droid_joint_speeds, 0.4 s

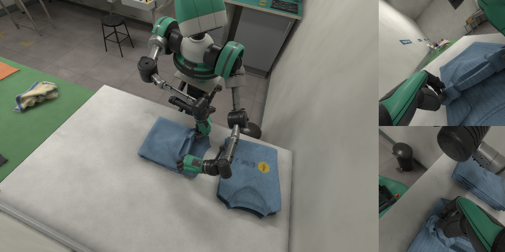R joints 93 -15 -91 72 86 -78 -14, 357 216 52, 8 -43 -90, -18 88 -44, 0, tips 16 45 121, 21 59 125, 4 57 124, -13 52 122, -28 54 109. L joints 45 33 -5 69 89 -93 -74, 566 266 59, 7 -36 -93, -21 91 -36, 0, tips 18 -48 121, 23 -63 126, 4 -60 126, -13 -54 122, -28 -56 109. Torso joints 207. Base. Camera 873 417 856, -53 -26 -81, -53 84 7

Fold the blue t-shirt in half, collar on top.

[-0.02, -0.01, 0.00, -0.02, -0.01, 0.03, 0.01, 1.00, 0.000, 0.000, 0.000, 0.000, 0.000, 0.000, 0.000, 0.000, 0.000, 0.000, 0.000, 0.000, 0.000, 0.000, 0.000, -0.03, 0.01, 0.04, -0.02, 0.03, 0.00, -0.07, 1.00, 0.000, 0.000, 0.000, 0.000, 0.000, 0.000, 0.000, 0.000, 0.000, 0.000, 0.000, 0.000, 0.000, 0.000, 0.000, 0.000, 0.000, 0.000, 0.000]
